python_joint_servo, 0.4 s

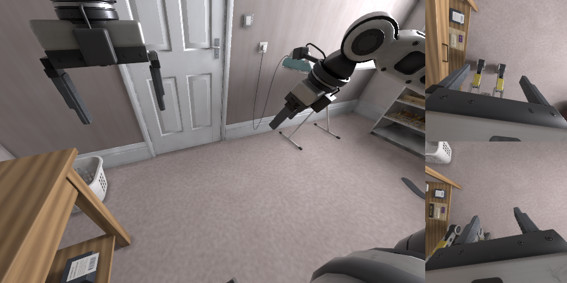R joints 90 92 -65 124 97 -87 18, 374 -361 969, 41 11 -91, 26 -96 0, 75. L joints 125 12 -94 81 -56 99 -110, 404 5 1058, 0 0 -100, 0 -100 0, 110. Torso joints 290. Base. Head -24 38. Camera 119 -35 1176, 72 -32 -62, -41 -91 0
right.servo_j([1.570, 1.607, -1.133, 2.166, 1.685, -1.515, 0.315])
right.gripper.move(0.075)
left.servo_j([2.185, 0.215, -1.642, 1.417, -0.985, 1.721, -1.915])
left.gripper.move(0.110)
torso.move(0.290)
base.move(0.000, 0.000, 0.000)
head.move(-0.417, 0.665)

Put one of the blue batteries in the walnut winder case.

right.servo_j([1.569, 1.604, -1.133, 2.164, 1.683, -1.514, 0.316])
left.servo_j([2.185, 0.218, -1.641, 1.421, -0.985, 1.721, -1.915])
base.move(0.013, 0.002, 0.206)
